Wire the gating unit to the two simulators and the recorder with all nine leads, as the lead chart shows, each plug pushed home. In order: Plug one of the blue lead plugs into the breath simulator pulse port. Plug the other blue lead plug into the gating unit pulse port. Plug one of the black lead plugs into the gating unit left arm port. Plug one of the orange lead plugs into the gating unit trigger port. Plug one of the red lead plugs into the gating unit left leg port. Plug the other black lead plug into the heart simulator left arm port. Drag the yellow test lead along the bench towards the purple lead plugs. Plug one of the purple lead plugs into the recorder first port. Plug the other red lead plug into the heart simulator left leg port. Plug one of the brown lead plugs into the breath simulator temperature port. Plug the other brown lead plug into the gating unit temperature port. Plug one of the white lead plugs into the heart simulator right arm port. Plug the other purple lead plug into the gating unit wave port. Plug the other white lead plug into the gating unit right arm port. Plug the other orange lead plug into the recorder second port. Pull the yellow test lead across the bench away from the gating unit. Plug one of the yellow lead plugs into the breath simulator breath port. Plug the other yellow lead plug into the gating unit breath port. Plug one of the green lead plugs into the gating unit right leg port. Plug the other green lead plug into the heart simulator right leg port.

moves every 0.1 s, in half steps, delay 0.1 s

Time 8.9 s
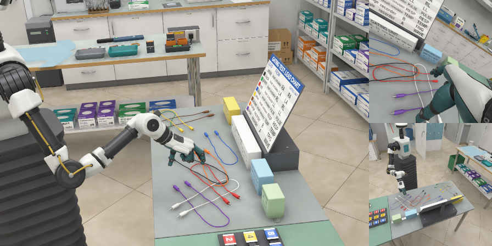C526 R489710587503599512600496500096t515488623i524605624m506606625r490540566l479539560e393690551

R488512492
hold
hold
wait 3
R498494504
hold
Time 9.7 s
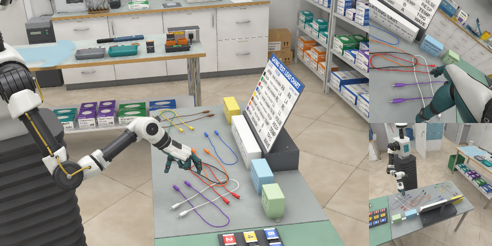C526 R487713585500600508600500499096t515488623i524605624m506606625r490540566l479539560e392690551

R497494503
hold
hold
hold
R498502501t500510501i500486501m500489500
R498506501t500512501i500485501m500488500
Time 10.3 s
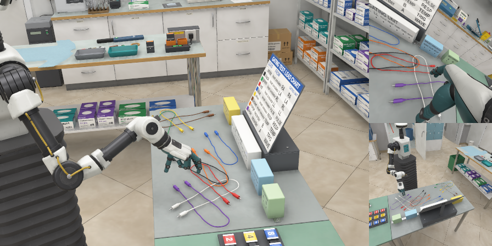C526 R487712585500600508600500499096t515491624i524601625m506603625r490540566l479539560e392690551

R497506503t500513501i500488500m500488500
Rt500512500i500489500m500488500
R498498501t500512500i500488500m500488500
Rt500511500i500488500m500488500
Rt500511500i500488500m500488500
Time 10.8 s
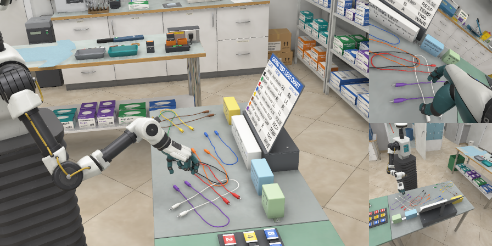C526 R487714585500600508600500499054t515511624i524579626m506582625r490540566l479539560e392691551

Rt500510500i500488500m500488500
Rt500510500i500493500m500488500
Rt500510500i500494500m500495500
Rt500505500m500495500 B504502502
Rt500504500 B510505505
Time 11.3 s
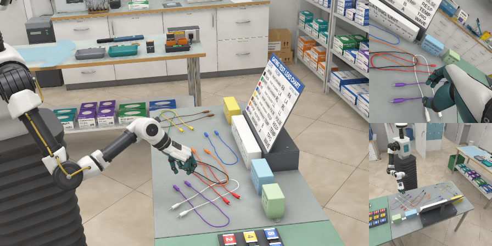C526 R487713585500600509600500500026t515526625i524566626m506568626r490540566l479539560e392691552

Rt500504499i500497499m500497499 B518508509
Rt501514496i499493498m500493497r500500498l500500498 B524512513
Rt500501500i500501500m500499500r499500500l500501500 B530515516
Ri500503501r500500501l500500501 B535517518
Rr500500501l500500501 B540519521
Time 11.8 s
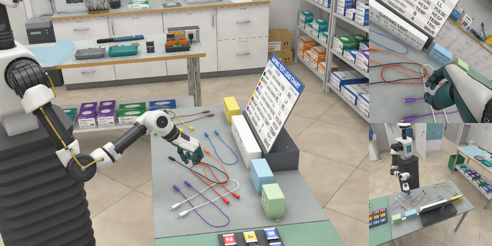C526 R497713607500600508600500505018t515531624i524564625m506564625r490540566l479539560e404691568

B543521523
Rm500501500 B546523524
B548524525
B549525526
B549525526
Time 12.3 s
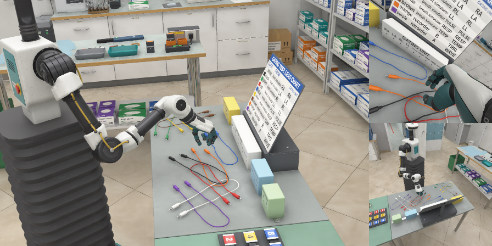C526 R512714645499600508599500514021t515529624i523565626m506565625r490540566l478539560e423691598

B547523525
B545522524
B541520522
B538519520
B533516517
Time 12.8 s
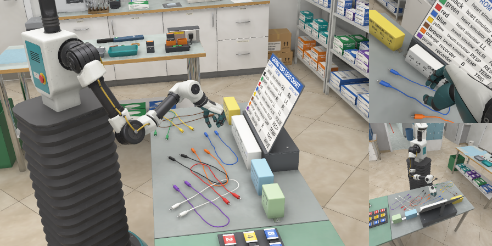C526 R523714683498600508597500523021t515529624i523565626m506565625r490540566l478539560e438691628

B527513514
B521510511
B515507508
B508504504
hold
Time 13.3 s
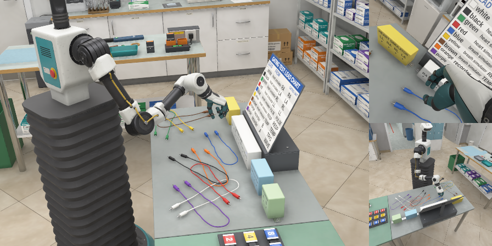C526 R526714700498600508597500526021t515529624i523565626m506565625r490540566l478539560e444690641

hold
hold
hold
hold
R498498504497500500500
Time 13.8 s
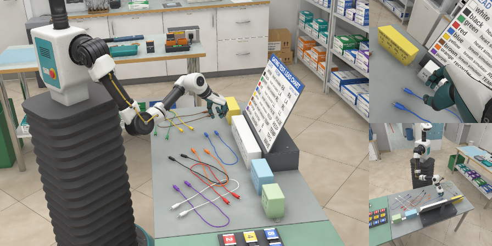C526 R526714699498600508597500526021t515529624i523565626m506565625r490540566l478539560e444691641

hold
hold
hold
R500526506
R499556511502498499500
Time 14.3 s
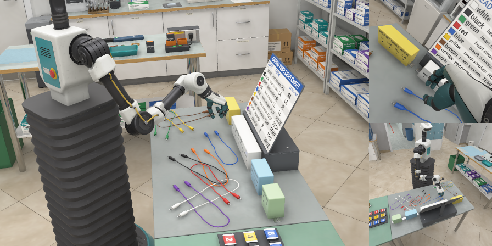C526 R526715700498600507597500526021t515529624i523565626m506565625r490540566l478539560e443691643

R499572514
R499564508
R498538504
R498512501500500500500
R498498501
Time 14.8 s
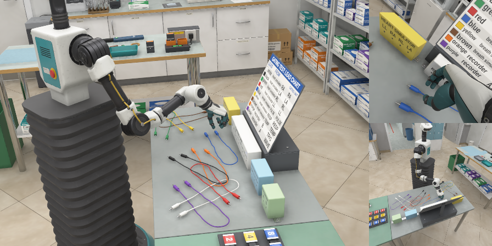C526 R527728702498600508596500527021t515529624i523565626m506565625r490540566l478539560e439693645

hold
hold
R495502518
R491512535
R490524538
R492532528
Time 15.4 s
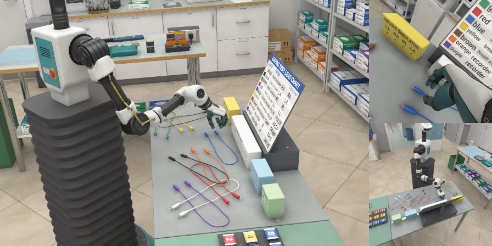C526 R525731706498600508596500527021t515529624i523565626m506565625r490540566l478539560e437694651

R496532514
R497528505
R498524501
R497518500
R497508500
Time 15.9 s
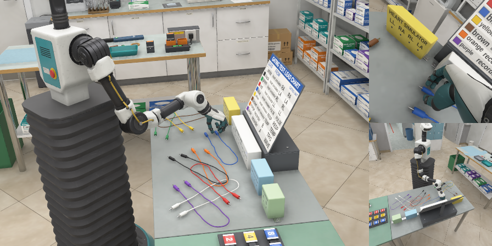C526 R525739708498600508596500527021t515529624i523565626m506565625r490540566l478539560e436695654

R497502500
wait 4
R498498501
R498500501
hold
R497502500
R497504500
R498496501
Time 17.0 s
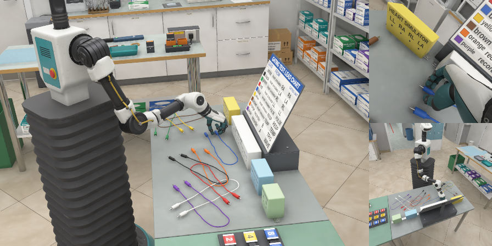C526 R525739708498600508596500527021t515529624i523565626m506564625r490540566l478539560e435695654

hold
R498498501m500501501
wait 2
Rm501501501
R497498500t500502500i500497500m501499501
Rt500505500i500494500m500496500
R494498500t500505500m500495500
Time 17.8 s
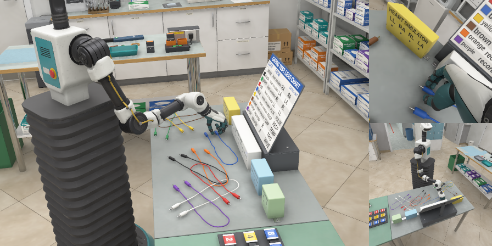C526 R525739708498600508596500527019t515530624i524563626m507564626r490540566l478539560e435695654

Rt500505500i500494500m500495500
Rt500504500i500494500m500495500
Rt500499500i500499500m500495500
Rt501507497i499496498m499497498l500500499
Rt502517494i499493497m499495497r500500497l501500497
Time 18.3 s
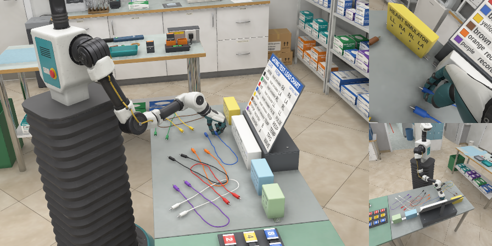C526 R525739708498600508596500527010t515532625i524557626m507557626r490540566l478539560e435695654

Rt502525491i498490496m499492496
R499488496i498489496m500491496r500500497l501501497
R501474489r500500497l501500497
R503462470500502500500t502521492m499490495r500500497l500500498
R504458449500504500500i497488495r500500497l500500498
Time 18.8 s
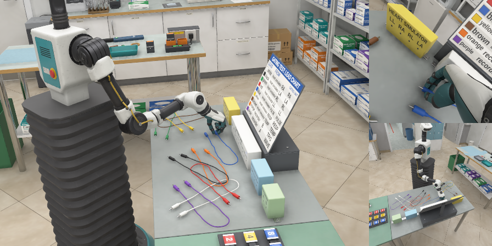C526 R525737707498600508596500527006t515536624i524557626m507558625r490540561l479539555e436695650

R506460418500516500500
R510462393500532500500r500501497l500501498
R511468376500546500500
R512474370500556500500
R513480372500562500500r500501498l500501498
